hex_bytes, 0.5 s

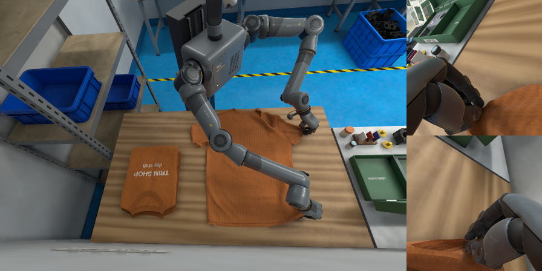R 390 930 110, -3 100 1, 95 3 -32, 0, tips 17 44 121, 24 58 125, 6 55 124, -13 50 121. L 487 925 508, 1 100 -1, -82 2 57, 0, tips 16 -45 120, 24 -56 124, 6 -55 124, -13 -50 121. Base. Camera 957, -7 87 48, 100 8 0

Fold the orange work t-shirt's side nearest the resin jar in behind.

80680A839800800800FFF80080080080080080080080080080080080080277687A84580782DD6D7BFA5B91382665B89C8006F284D7F47427FF800800800
